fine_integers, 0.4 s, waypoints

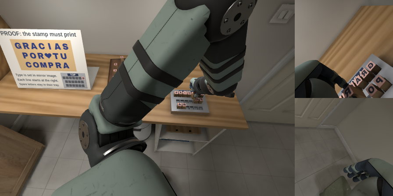R 398 -340 203, 0 0 -100, 94 -35 0, 81, tips 13 -10 103, 18 89 104, 3 90 105, -11 90 102. L 475 259 96, 1 0 -100, -58 -81 0, 5, tips 13 -27 104, 13 -51 105, 6 -38 52, -8 -36 47. Base. Head 58 54. Camera 92 60 580, 31 49 -81, 85 -53 0
39800,-34038,20263,25781,17912,14,8060,1254,-1034,10329,1774,8898,10427,331,8962,10528,-1054,8989,10218,47501,25937,9576,-29899,9584,-107,525,1263,-2684,10413,1312,-5121,10527,585,-3815,5243,-834,-3577,4697,0,0,0,10127,9493

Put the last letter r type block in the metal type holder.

39821,-34026,20261,25780,17911,8,8060,1251,-1032,10330,1776,8897,10428,329,8961,10529,-1056,8988,10219,47343,26025,7384,-29783,9192,-160,0,1350,-4055,9972,1484,-3922,10066,584,-3818,5236,-832,-3581,4689,9,10,-4,10107,9490
